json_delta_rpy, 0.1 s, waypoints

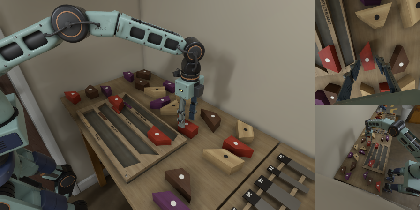R 633 -308 67, 0 -2 -100, 99 17 0, 55. Base. Camera 216 -713 537, 46 68 -57, 82 -58 -3

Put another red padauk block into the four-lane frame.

{"arm": {"position": {"x": 0.9, "y": -1.0, "z": -20.3}, "rotation": {"roll": -0.1, "pitch": -0.1, "yaw": -0.4}, "grip": 0.25}}
